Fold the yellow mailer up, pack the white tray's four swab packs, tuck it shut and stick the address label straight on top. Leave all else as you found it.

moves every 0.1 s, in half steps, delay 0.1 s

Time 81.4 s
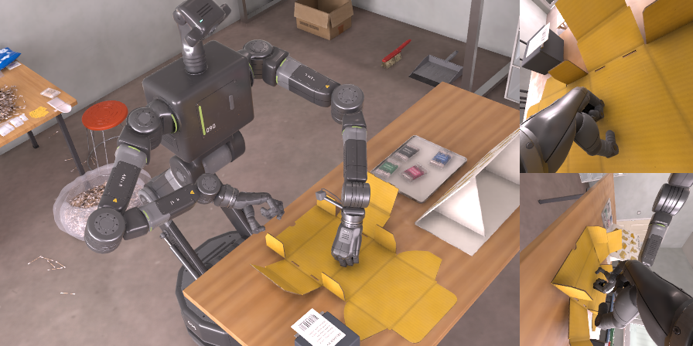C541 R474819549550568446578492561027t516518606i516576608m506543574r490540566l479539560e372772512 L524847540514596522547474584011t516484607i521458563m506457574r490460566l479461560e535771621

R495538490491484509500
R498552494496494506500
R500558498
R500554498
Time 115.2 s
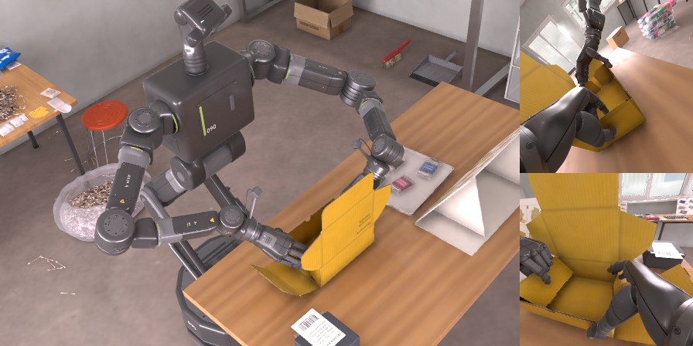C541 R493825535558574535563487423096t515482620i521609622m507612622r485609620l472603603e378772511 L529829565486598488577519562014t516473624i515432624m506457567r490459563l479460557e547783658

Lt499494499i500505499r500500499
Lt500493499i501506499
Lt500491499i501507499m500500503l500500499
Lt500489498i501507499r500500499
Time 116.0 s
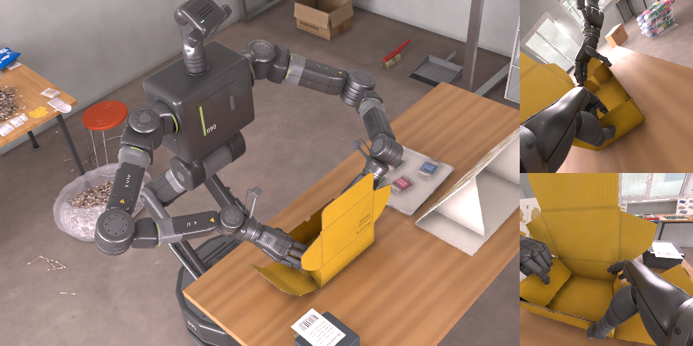C541 R493825535557574535563487423096t515482620i521609622m507612622r485609620l472603603e378772511 L530829565487598489577517562011t516472624i516436624m506455566r490459562l479460556e547782658

L506512506500506504500t501483495i501511497
L509512509495506510500t501482495i501512497
L511512511486504519500t501482494i502513495
L513514511480502528500t501481494i503515495
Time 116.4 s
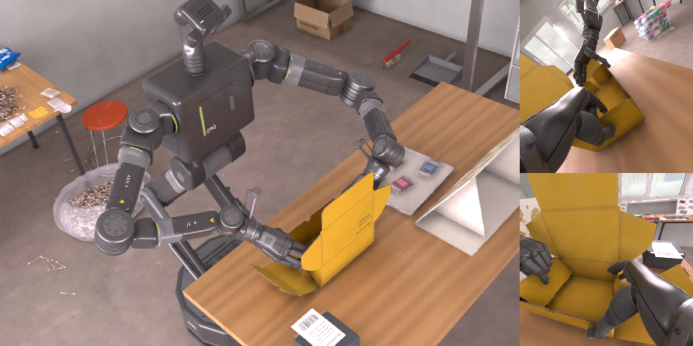C541 R493825535558574535563487423096t516482620i521609622m507611622r485609620l472603603e378772511 L530829565484598488578520559010t516470624i515436625m506454567r490458560l478460554e546783658

L513514511477500532500t501479493i503518494
L511514511477498534500t501479493i503519493
L509516511477500534500i503521492m500502501
L509516509479500532500t501479492i504524491r499500499e482534501
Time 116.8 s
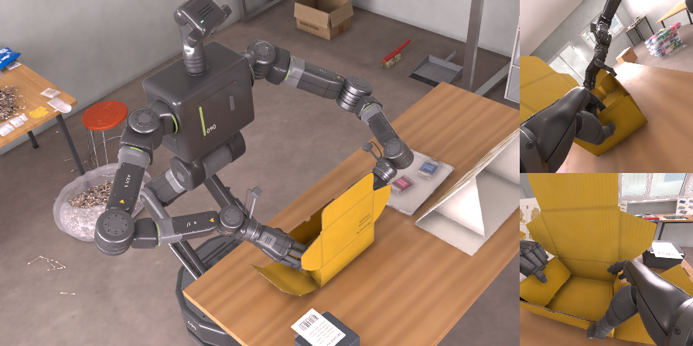C541 R493825535558574535563487423096t516482620i521609622m507611622r485609620l472603603e378772511 L531828566465590473572544553007t516467623i516436625m506454566r490458560l478460554e544790661

L507516509480500530500e482532495
L504514506486500521500t501480492i503527489l500499499
L498508504502500500500i501530487m500501499
L492506501516502481500i501532485r500499499
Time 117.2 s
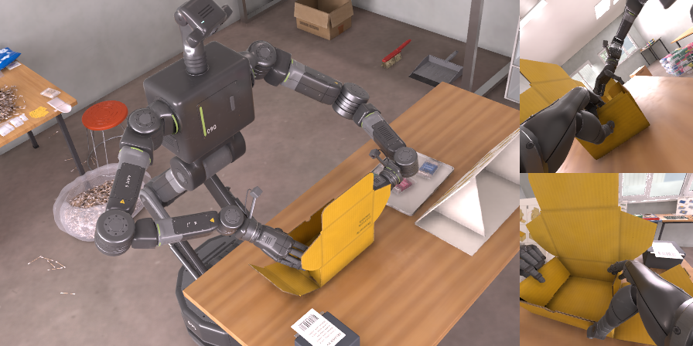C541 R493825535557574535563487423096t515482620i521609622m507611622r485609620l472603603e378772511 L532829566449577461562564546003t517463622i519433626m506455567r490459559l478460554e541796661

L492506501522502472500t500481493i501533485m500500499
L494506502520502475500t501480492i501531485
L494508502511502487500t501479491r500500499l501500499
Lt502478490m500500501
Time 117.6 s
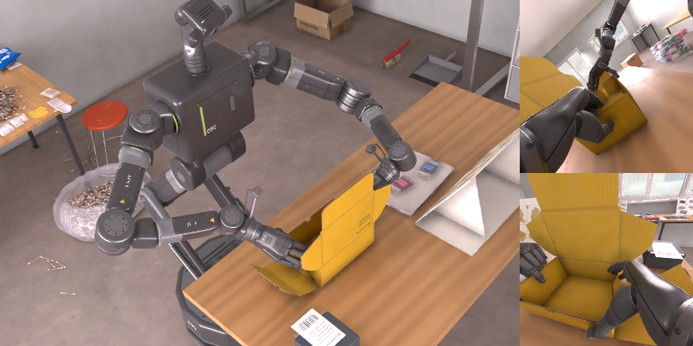C541 R493825535557574535563487423096t515482620i521609622m507611622r485609620l472603603e378772511 L532829566463588472571547553000t517461622i517440624m506455564r490458559l478459553e543791661

L498508504t502474488i505529485
L498508502502500500500i505530484
Lt503473487i506531483
L498508502
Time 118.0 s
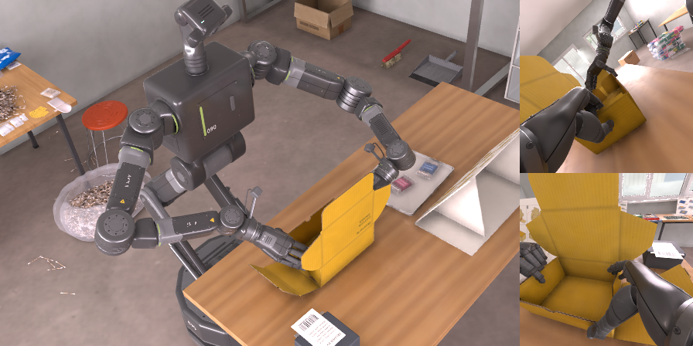C541 R493825535557574535563487423096t515482620i521609622m507611622r485609620l472603603e378772511 L532829566465590473572544554000t516461622i516441624m507455564r490458558l479459552e544790661

L498508502502500496500m500500499r500499499l500499499
L496510500511502487500t502479491i505525488r500499498
L494514500518502477500t501484494i503520491
L492520497520500475500t501488496i503516494l500500499e511474489
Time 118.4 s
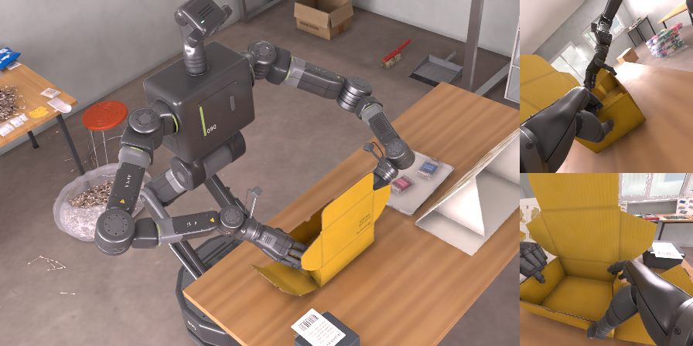C541 R493825535557574535563487423096t515482620i521609622m507611622r485609620l472603603e378772511 L532829566469592476573539555000t516460622i516442624m507454563r490457557l478458552e544789661

L492526497518500477500t501490497i503514495
L490530497516500481500t500490496i502512496
L490534497513500487500t500491497i501511496
L490536495506502496500t500492497i501510496m500500502
